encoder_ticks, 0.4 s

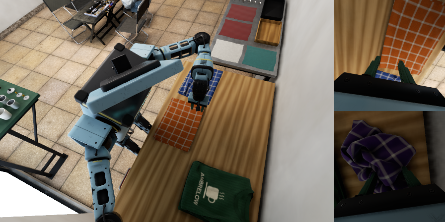R joints 103 57 -95 58 92 -61 1, 609 -541 852, 26 -1 -97, 0 -100 1, 68. L joints 120 46 -96 127 91 -86 -9, 395 175 967, 4 0 -100, -100 -1 -4, 50. Torso joints 435. Base. Camera 465 -369 1852, -23 45 -86, 93 38 -5
3218,2697,972,2708,3090,1358,2058,68,3413,2576,952,3491,3079,1075,1942,50,435,0,0,2048

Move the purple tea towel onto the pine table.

3218,2697,973,2709,3089,1359,2059,58,3413,2576,952,3491,3079,1075,1942,50,435,0,0,2048
